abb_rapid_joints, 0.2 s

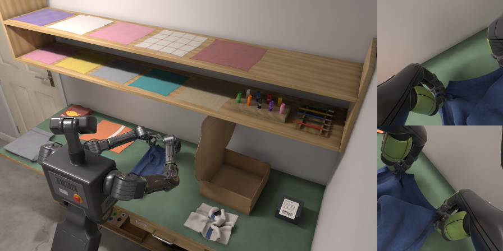R joints 55 13 -47 62 34 -59 13, 668 -82 51, 6 1 -100, 94 34 6, 0, tips 16 42 122, 20 57 125, 4 57 125, -12 53 122, -27 55 109. L joints 57 5 -52 61 11 -73 57, 667 62 56, 8 0 -100, -97 -24 -8, 0, tips 16 -43 122, 20 -56 125, 4 -56 125, -12 -52 122, -28 -54 109. Torso joints 441. Base. Camera -682 -904 1384, 72 38 -58, 46 -89 0
T_ROB_R: MoveAbsJ [55.0,12.9,-46.6,61.9,34.2,-58.8,13.4], vmax, fine, tool0;
T_ROB_R: g_MoveTo 0.0;
T_ROB_R: Set_thumb [16.1,42.2,122.3];
T_ROB_R: Set_index [20.4,56.7,124.9];
T_ROB_R: Set_middle [3.8,57.1,125.0];
T_ROB_R: Set_ring [-12.5,52.6,121.8];
T_ROB_R: Set_little [-27.4,54.7,108.9];
T_ROB_L: MoveAbsJ [56.8,5.2,-52.4,60.6,10.9,-72.9,57.4], vmax, fine, tool0;
T_ROB_L: g_MoveTo 0.0;
T_ROB_L: Set_thumb [15.6,-42.6,122.0];
T_ROB_L: Set_index [20.4,-56.4,124.8];
T_ROB_L: Set_middle [4.4,-56.4,124.7];
T_ROB_L: Set_ring [-12.4,-52.2,121.8];
T_ROB_L: Set_little [-27.7,-53.9,109.0];
Set_torso [441.0];
Set_base [0.0,0.0,0.0];

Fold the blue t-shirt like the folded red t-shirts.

T_ROB_R: MoveAbsJ [55.4,13.3,-47.2,62.5,34.7,-59.1,13.9], vmax, fine, tool0;
T_ROB_R: Set_thumb [16.4,52.9,118.0];
T_ROB_R: Set_index [20.1,48.7,121.9];
T_ROB_R: Set_middle [4.3,54.3,123.4];
T_ROB_R: Set_ring [-12.5,53.1,121.8];
T_ROB_R: Set_little [-27.4,54.6,109.0];
T_ROB_L: MoveAbsJ [57.0,5.3,-52.2,61.2,11.0,-73.5,57.2], vmax, fine, tool0;
T_ROB_L: Set_thumb [16.7,-52.0,118.4];
T_ROB_L: Set_index [20.1,-48.3,121.8];
T_ROB_L: Set_middle [4.1,-53.2,123.3];
T_ROB_L: Set_ring [-12.4,-52.8,121.8];
T_ROB_L: Set_little [-27.6,-54.6,109.0];
Set_base [-0.2,-0.2,0.0];
